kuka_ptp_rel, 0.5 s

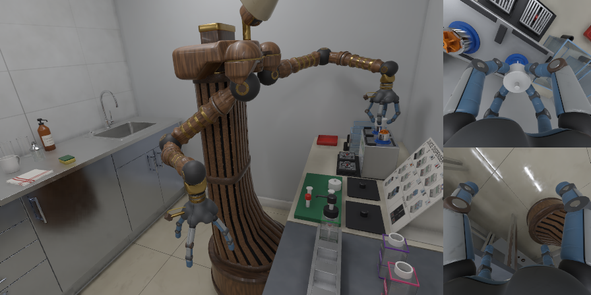R joints -6 -58 71 129 54 -97 -131, 3 -616 57, 0 0 -100, 0 100 0, 195, tips 0 -110 179, 109 0 179, 0 109 179, -109 0 179. L joints 54 99 -101 98 -82 78 -156, 703 328 265, 0 0 -100, -94 33 0, 52, tips 0 35 177, 36 1 178, 0 -36 177, -36 1 178. Torso joints 365. Base. Camera 383 -1243 695, -37 86 -36, 93 36 -9

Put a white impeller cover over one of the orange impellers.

L: PTP_REL {A1 -0.16, A2 -0.59, A3 -0.62, A4 -0.07, A5 -0.66, A6 -0.54, A7 0.14}
L: GRIP(36.9)
L: SET_thumb({thumb_x 0.0, thumb_y 5.6, thumb_z 2.7})
L: SET_index({index_x 8.8, index_y 0.6, index_z 4.6})
L: SET_middle({middle_x 0.6, middle_y -8.0, middle_z 3.2})
L: SET_ring({ring_x -8.6, ring_y 0.3, ring_z 4.1})
